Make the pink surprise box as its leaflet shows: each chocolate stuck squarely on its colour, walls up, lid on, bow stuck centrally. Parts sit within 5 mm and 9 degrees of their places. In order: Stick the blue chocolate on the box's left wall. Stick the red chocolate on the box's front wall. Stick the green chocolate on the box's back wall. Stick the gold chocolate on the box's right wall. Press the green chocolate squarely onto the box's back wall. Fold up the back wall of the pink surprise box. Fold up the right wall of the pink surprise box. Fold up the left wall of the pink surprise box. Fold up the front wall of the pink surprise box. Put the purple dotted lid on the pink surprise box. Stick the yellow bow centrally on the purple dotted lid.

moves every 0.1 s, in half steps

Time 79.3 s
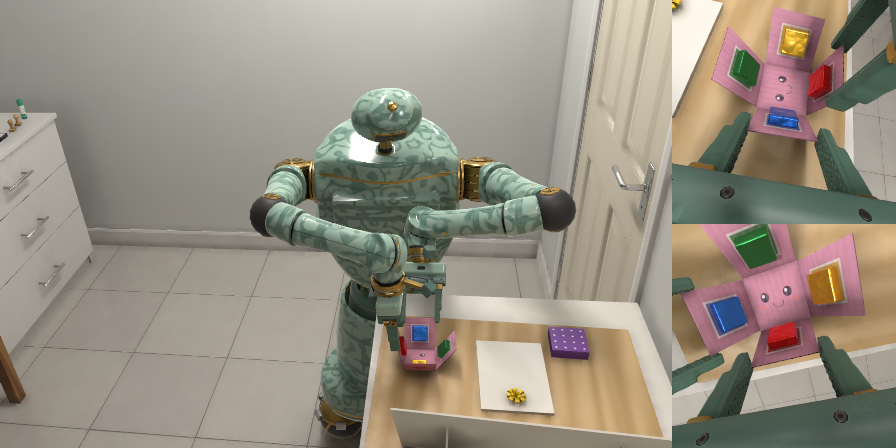C532 R518738506513599498482501402065e452683549 L531741523490571430401501516065e603683540

R549504490493498467500
R549512490491498465500
R547520492493500465500
R545526494493498463500
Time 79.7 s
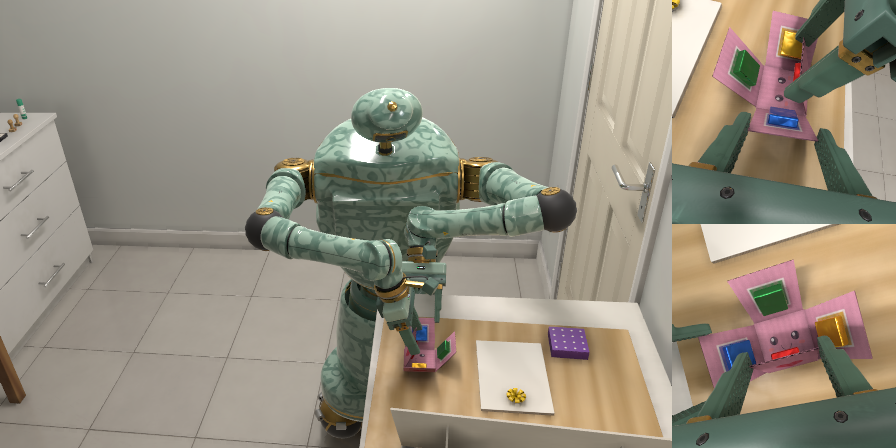C532 R529741504536593493482499402065e448691548 L531741523489571430401501516065e604683541

R534528497495498461500
R522522498495500463500
R506508500495500465500
R490494505495498463500
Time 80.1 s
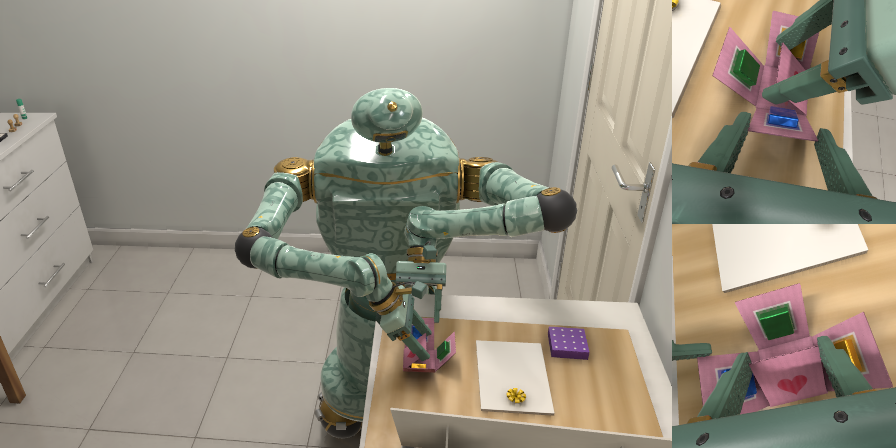C532 R533743503559580489482499402065e441703549 L531741523489571430401501517065e604683541

R477484506495498461500
R473482508495500463500
R473484508495500463500
R473486508493500463500
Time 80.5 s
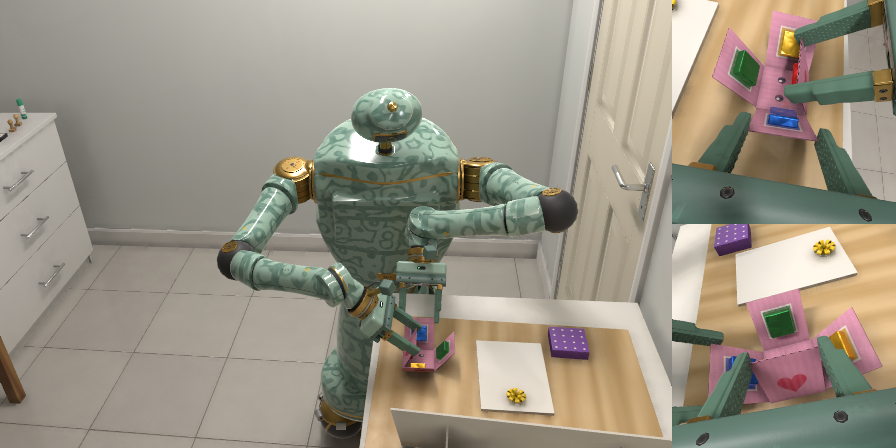C532 R528740504577563487483500401065e428715554 L530741523488571431402501518065e605683541

R477490506494500471500
R488494503497500486500
hold
hold
